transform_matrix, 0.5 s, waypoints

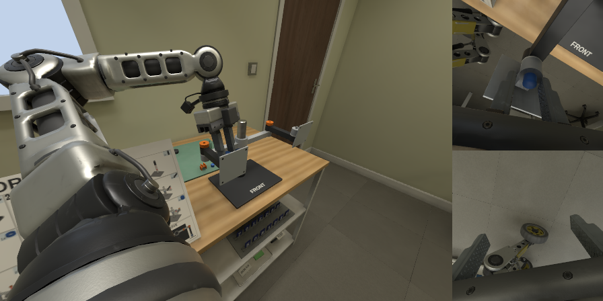R 100 -499 718, 0 0 -100, -87 -50 0, 110. L 289 352 1022, 8 -25 -96, 95 32 -1, 31. Base. Head 55 30. Camera 92 74 1226, 50 71 -50, 82 -57 0
right matrix: 0.501 -0.866 -0.001 0.100 -0.866 -0.501 -0.002 -0.499 0.001 0.002 -1.000 0.718; gripper: 0.110
left matrix: -0.310 0.947 0.080 0.289 0.913 0.320 -0.253 0.352 -0.266 -0.005 -0.964 1.022; gripper: 0.031
base: 0.000 0.000 0.000
head: 0.960 0.523

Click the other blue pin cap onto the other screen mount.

left matrix: -0.314 0.946 0.079 0.290 0.912 0.323 -0.251 0.353 -0.263 -0.007 -0.965 1.023; gripper: 0.034
